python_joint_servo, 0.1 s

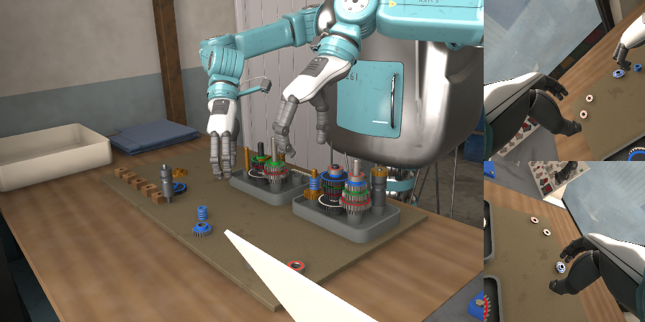R joints 87 22 -83 86 62 -57 30, 584 -8 924, 0 3 -100, 78 62 2, 51, tips 15 14 124, 24 80 125, 7 80 125. L joints 101 46 -85 107 60 -78 63, 568 191 1014, 0 0 -100, -100 1 0, 63, tips 15 -8 124, 24 -85 125, 7 -85 125. Torso joints 271. Base. Camera 1048 652 1227, -57 -75 -34, -78 62 -6
right.servo_j([1.523, 0.381, -1.448, 1.498, 1.088, -0.997, 0.522])
right.gripper.move(0.051)
right.move_thumb(0.015, 0.014, 0.124)
right.move_index(0.024, 0.080, 0.125)
right.move_middle(0.007, 0.080, 0.125)
left.servo_j([1.758, 0.799, -1.480, 1.871, 1.053, -1.359, 1.101])
left.gripper.move(0.063)
left.move_thumb(0.015, -0.008, 0.124)
left.move_index(0.024, -0.085, 0.125)
left.move_middle(0.007, -0.085, 0.125)
torso.move(0.271)
base.move(0.000, 0.000, 0.000)

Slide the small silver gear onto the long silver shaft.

right.servo_j([1.503, 0.220, -1.468, 1.200, 1.018, -0.964, 0.580])
left.servo_j([1.755, 0.800, -1.480, 1.870, 1.052, -1.356, 1.101])
left.move_index(0.024, -0.086, 0.125)
left.move_middle(0.007, -0.086, 0.125)
